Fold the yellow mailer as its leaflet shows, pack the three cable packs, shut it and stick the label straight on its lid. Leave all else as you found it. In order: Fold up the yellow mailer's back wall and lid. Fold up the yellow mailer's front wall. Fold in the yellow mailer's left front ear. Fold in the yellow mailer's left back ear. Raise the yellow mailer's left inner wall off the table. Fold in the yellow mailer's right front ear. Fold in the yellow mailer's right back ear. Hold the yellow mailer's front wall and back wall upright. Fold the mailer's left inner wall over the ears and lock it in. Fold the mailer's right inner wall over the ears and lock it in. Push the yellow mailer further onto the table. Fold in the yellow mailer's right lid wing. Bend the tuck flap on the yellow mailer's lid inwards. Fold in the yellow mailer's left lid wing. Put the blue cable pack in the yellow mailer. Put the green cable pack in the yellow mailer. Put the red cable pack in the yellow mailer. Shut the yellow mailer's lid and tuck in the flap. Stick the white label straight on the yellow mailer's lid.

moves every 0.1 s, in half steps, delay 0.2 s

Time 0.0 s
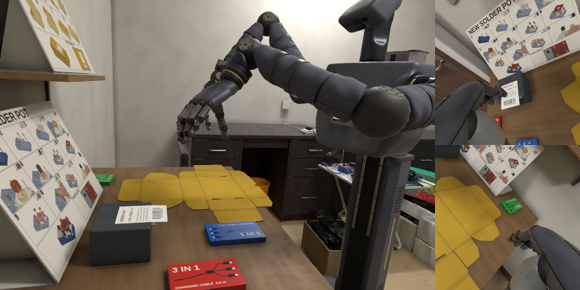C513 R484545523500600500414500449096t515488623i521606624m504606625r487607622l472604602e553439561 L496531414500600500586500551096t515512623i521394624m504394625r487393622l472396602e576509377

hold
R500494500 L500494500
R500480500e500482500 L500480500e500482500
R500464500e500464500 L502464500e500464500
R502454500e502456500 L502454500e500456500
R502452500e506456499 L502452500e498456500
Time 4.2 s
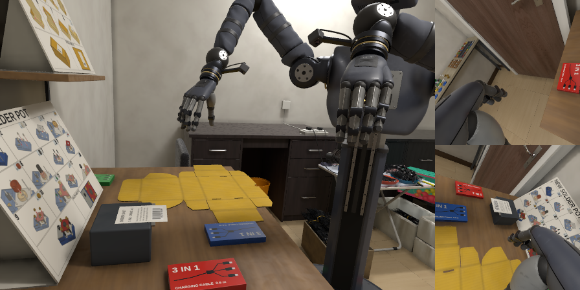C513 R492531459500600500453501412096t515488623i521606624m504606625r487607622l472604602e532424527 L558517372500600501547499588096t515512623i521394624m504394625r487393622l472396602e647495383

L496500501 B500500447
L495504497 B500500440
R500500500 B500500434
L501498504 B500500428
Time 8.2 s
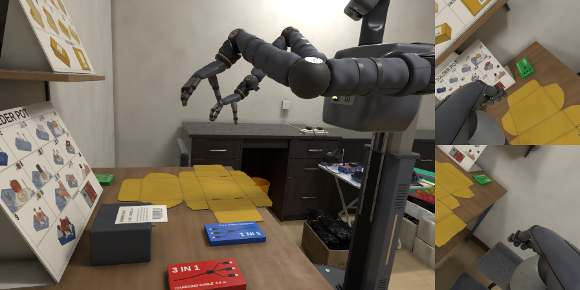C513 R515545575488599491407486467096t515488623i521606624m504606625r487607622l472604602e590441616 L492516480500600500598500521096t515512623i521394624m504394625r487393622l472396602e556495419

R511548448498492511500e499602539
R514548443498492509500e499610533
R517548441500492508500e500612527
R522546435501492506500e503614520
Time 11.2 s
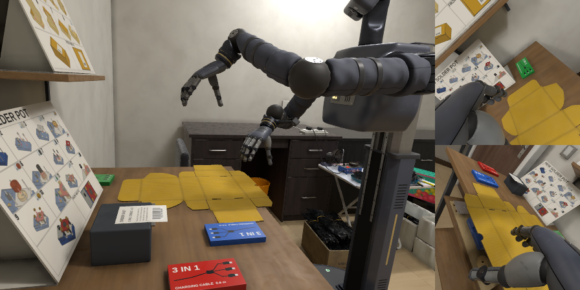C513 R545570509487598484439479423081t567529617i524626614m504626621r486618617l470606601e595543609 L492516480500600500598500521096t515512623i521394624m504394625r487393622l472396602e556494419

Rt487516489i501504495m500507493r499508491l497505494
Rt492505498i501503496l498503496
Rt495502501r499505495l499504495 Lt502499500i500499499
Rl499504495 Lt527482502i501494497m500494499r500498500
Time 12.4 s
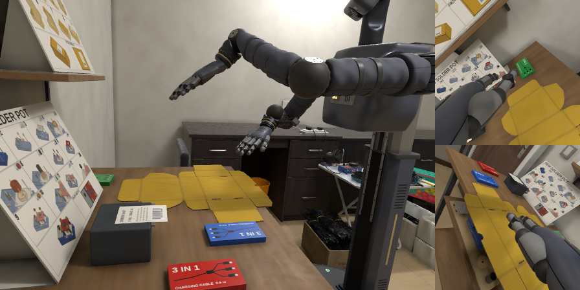C513 R545570509487598484439479423030t556604574i527644597m504654602r482645597l461620589e595543609 L492516480500600500598500521036t569407580i526360602m504353608r484362605l463382592e556494419

R500508500 L522542479501514504500t495498501l499496495
R501512498 L535566465501522506500t497499500i500499499
R501514496 L540574458501526506500
R500514498 L542574460501526506500
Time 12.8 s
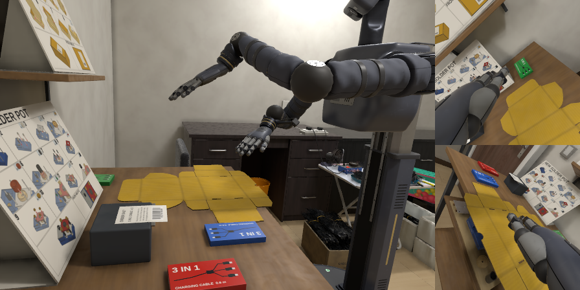C513 R545571509487598484439479423030t555604574i527644597m504654602r482645597l461620588e595543609 L493519479499600500598501518030t557397574i527357597m505347602r482356598l461380589e557498415

R500514502 L541574464501526506500
R500514502 L539574464501526506500e558542431
R500514500 L539574462501524506500e562534432
R500512498 L540574460501524506500
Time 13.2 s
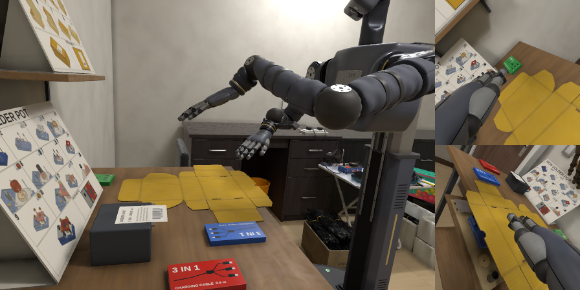C513 R545574509487598484439479423030t555604574i527644597m504654602r482645597l461620588e596543609 L502537469494600502600506496030t555396574i527356596m505347602r482355597l461380589e568511398

R500514500 L540574460502526508500
R500514500 L540576462503526505500
R500514500 L539574464501524506500
R500514500500500498500 L539574462501524506500
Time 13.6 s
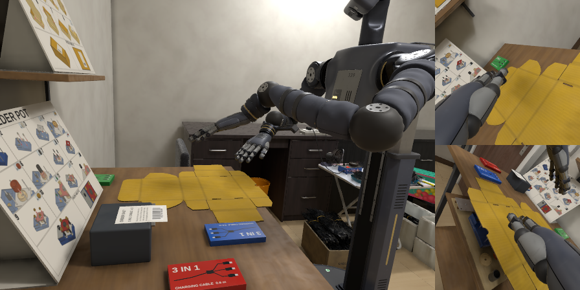C513 R545577509487598484439479423030t555604574i527644597m504654602r482645597l461621588e598544608 L511554461489599504597512477030t555396574i527356596m505347602r482355597l461380589e583518384

R500514500 L540574462501526506500
R500512500 L540574460502526508500e561498463
R502514500 L538574460502524508500e552492469
R500512502 L532562468503520505500e540494478
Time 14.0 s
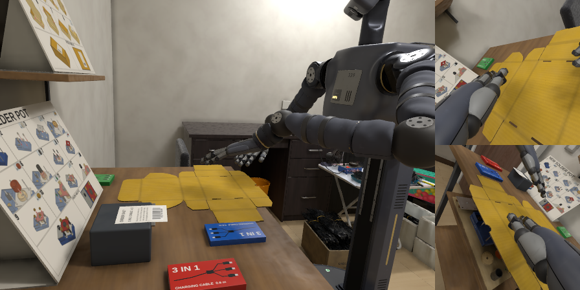C513 R545580509488598484439480423030t555604574i527644597m504654602r482645597l461621588e598544608 L520570453485599508590517459030t555396574i527356596m505347602r482355597l461380589e598522375

R500506502 L517532484502512501500
L505508497
hold
hold
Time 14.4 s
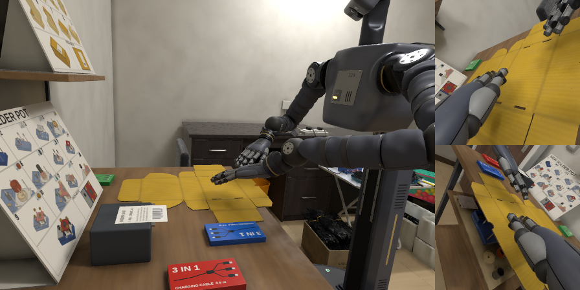C513 R545583509488598484439480423030t555604574i527644597m504654602r482645597l461621588e599545608 L526583446482598512582521446030t555396574i527356597m505347602r482355597l461380589e607520370

R498534499 L498536499
R497568497 L497570497
R497572497 L498570499
R500554498 L500552500
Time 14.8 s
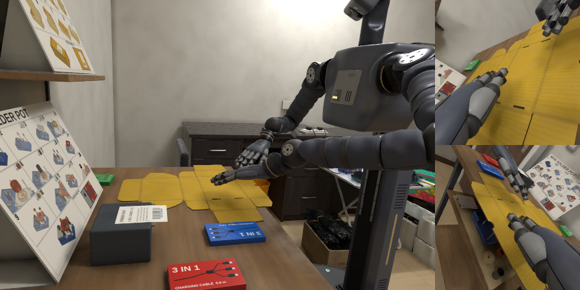C513 R545583509487598483439479423030t555604574i527644597m504654602r482645597l461621588e600545608 L526583446482598512582521446030t555396574i527356597m505347602r482355597l461380589e607522371

R502530501 L504530501
R508514506m500499500 L511514502498498499500m500500501
R517510510501498498500i500498502m501498502 L522510507497496497500i500502502m500504505
R527508518503494497500m501497503 L538510514499496496500r501502503
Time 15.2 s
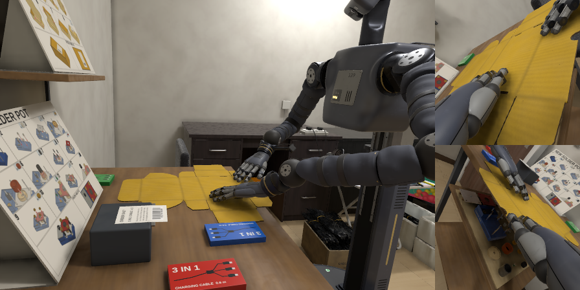C513 R544596508487598483440478423032t555604574i527645596m504656599r482646596l461621588e603548605 L526596446482598512581522446031t555396574i527355596m504344599r482354596l461380589e608528374

R534506521503494497500i500497504m501496505r501497503 L547508516499496496500i501503504m501504506r501503504
R534506521503494497500m501496505l500499500 L549506515497494497500l499497496
R534506521503494497500i501496504m501496505r501496504 L546506514497494495500i501503504m502505507r502504504
R532504521505494495500i501497504m501495506 L544506514497496495500m502507508l499498497
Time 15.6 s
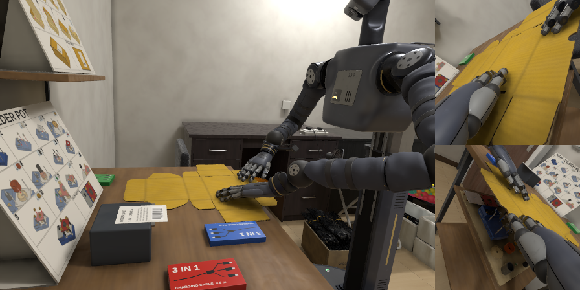C513 R549597511486597481442477422032t555604574i526645594m504657597r482647595l461621588e606544609 L532597449480597512583523449032t555396574i526355595m503343598r481353595l461379588e614532374

R532504521505494495500i500497503m501495506l499504495 L546508514497496495500i501504504
R531506519m501494507 L544508514497496495500m502507507r501503504l500501500
R522506513503498497500i500498502r501497504l499504494 L528508508r501503504l500498497
R510506506503498497500m501494507l499502497 L513508501499498494500
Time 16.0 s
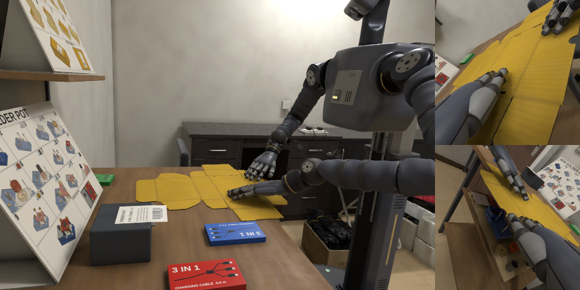C513 R556596515487597481445477419031t555604574i527643597m504656599r482646596l461619590e608539614 L541596452480597511585523453031t555396574i527356596m504344599r482355597l460379588e621535374

Rm501493508r501497504l500499500 Lm502506507
Ri501499501 L504510499
Rm501493508r501497504l500503497 L503504495497502495500m501506507
Ri501500500m501493508r501497503 L493474479497506495500m501507508
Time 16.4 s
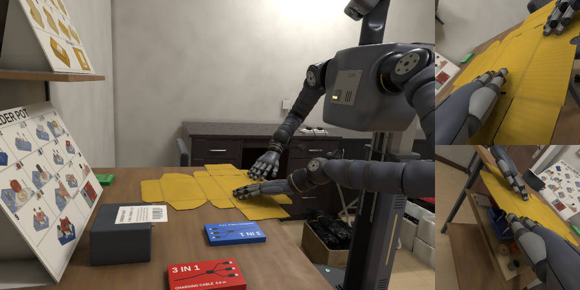C513 R558596516487597480446477419030t555604574i527642598m504655600r482645597l460621588e610537616 L545596453479597511586523454030t555396574i527357597m505345600r483355598l461380589e623536375

L478442460497508495500i500502503
R500508502i500501499m501493508r501498502l500500499 L460440443500508498500i499499499r499500499e472422459
Ri499501499r500499501l500500499 L448458436502508500500i499498498m499500500r499498498
Ri499501499m500496504r499501499 L440476428502508500500m499497496r499498497
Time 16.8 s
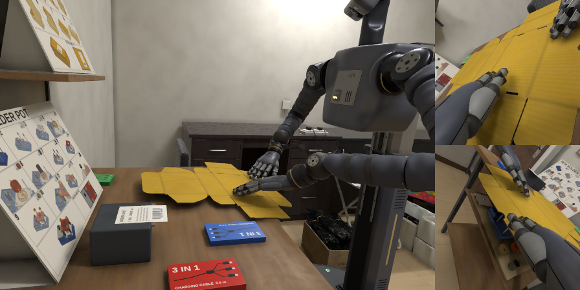C513 R558597516488597481446477419028t555604574i528642598m505652604r483643599l461622586e610537616 L542590449481598511584522451027t555396574i527359599m506351606r483358600l461380588e621530371

R500502502m500495504r499502498l500499500 L438486428500508500500m499495495r500498498
Rm499496503l499503497 L442488435500506502500m499496496
R500504500m499498502 L450490444502506501500m499498498
Rm499499500 L457494448502506501500
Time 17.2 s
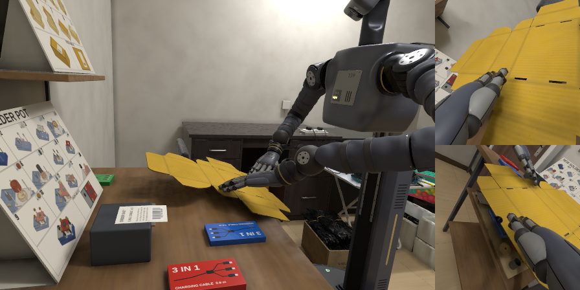C513 R558597517488598482446478419027t555604574i527643597m506649607r483644599l461620589e609537616 L530584434481597512581522446028t555396574i527357597m505349604r482356598l461380588e615515365

R500502500m499501499 L458494452e476474502
Rl500500499 L461496456500504502500e493504504
R500502500m499501499 L464500459502506501500e502530508
Rm499502498 L462512461503506503500e501546514
